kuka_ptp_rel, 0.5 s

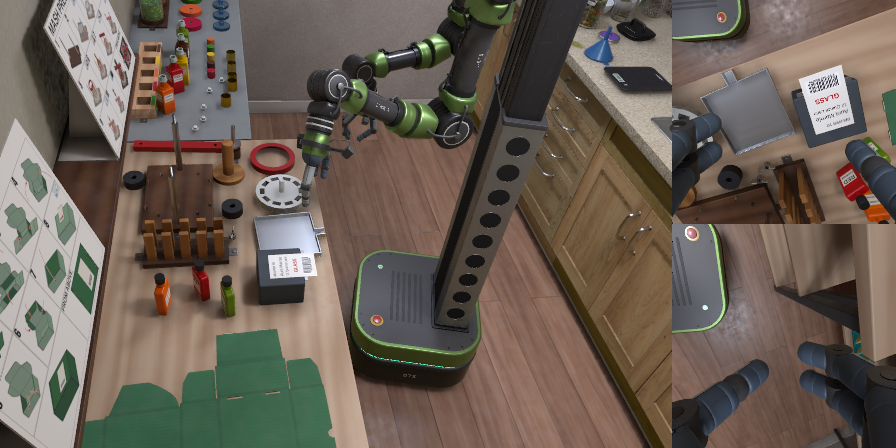R joints -33 -11 99 11 -112 32, 325 -64 80, 24 -3 -97, 97 9 24, 21, tips 0 -20 145, 12 18 146, -12 18 146. L joints 24 -2 121 -32 -94 -133, 404 428 272, 0 0 -100, 16 99 0, 90, tips 0 54 145, 12 -53 147, -12 -53 147. Torso joints 836. Base. Camera 323 1477 1170, 1 -72 -69, -99 -10 9

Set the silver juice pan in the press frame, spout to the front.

R: PTP_REL {A1 0.06, A2 -0.23, A3 0.25, A4 -0.01, A5 0.04, A6 -0.07}
R: GRIP(21.6)
L: PTP_REL {A1 -0.10, A2 -0.20, A3 0.35, A4 -0.08, A5 -0.10, A6 0.03}
L: GRIP(90.1)
SET_base({forward 45.2, left 139.0, turn_left 7.62})
